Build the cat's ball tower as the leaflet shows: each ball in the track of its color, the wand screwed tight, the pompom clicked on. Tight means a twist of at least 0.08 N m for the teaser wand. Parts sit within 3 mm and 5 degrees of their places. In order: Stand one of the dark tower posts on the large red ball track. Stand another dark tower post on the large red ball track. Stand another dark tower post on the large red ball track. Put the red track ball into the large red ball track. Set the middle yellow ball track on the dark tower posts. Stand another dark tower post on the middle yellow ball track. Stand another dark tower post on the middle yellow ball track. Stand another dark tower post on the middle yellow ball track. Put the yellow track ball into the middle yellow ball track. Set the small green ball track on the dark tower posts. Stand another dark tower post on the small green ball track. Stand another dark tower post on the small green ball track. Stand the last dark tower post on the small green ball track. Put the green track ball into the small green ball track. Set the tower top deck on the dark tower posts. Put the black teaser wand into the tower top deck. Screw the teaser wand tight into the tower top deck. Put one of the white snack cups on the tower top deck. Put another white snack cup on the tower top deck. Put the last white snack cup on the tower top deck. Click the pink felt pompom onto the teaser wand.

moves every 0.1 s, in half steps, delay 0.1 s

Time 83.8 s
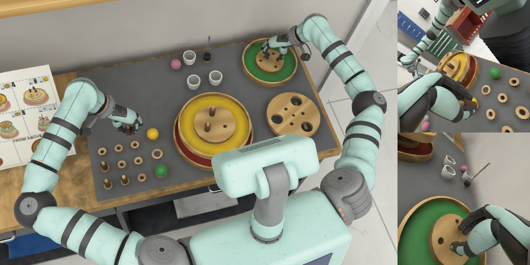C563 R581792468503600499406503533024t512521605i517557605m503558605e635752398 L470769386500600499400500491010t513473604i520452605m505448605e424737318

L595458513
L598468514
L598476514
L601486514
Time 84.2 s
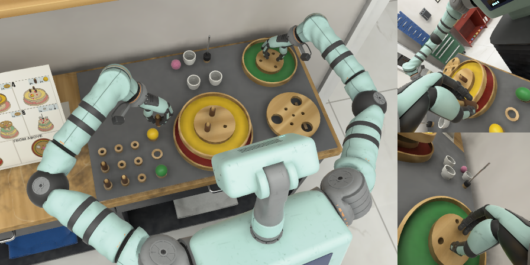C563 R581792468503600499406503533024t512521605i517557605m503558605e635752398 L491761390500600499400499491010t513473604i520452605m505448605e430733329

L601494514
L602498515
L602502515e558496556
L599510515
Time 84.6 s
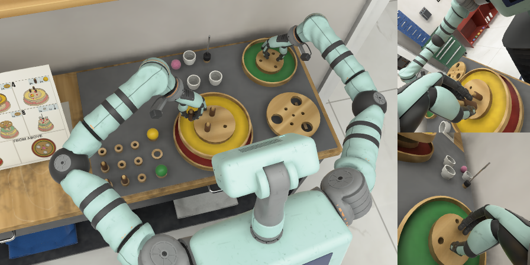C563 R581792468503600499406503533024t512521605i517557605m503558605e635752398 L514760394500600499400499492010t513473604i520452605m505448605e441732342

L593518513
L577534511
L559544508
L535546504
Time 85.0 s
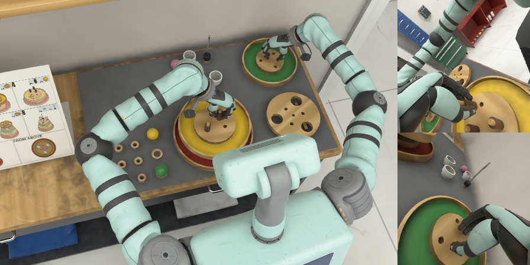C563 R581792468503600499406503533024t512521605i517557605m503558605e635751398 L534766397499600499400499492010t513473604i520452605m505448605e453733352

L517540501t500492498i499503499
L504522499
hold
hold
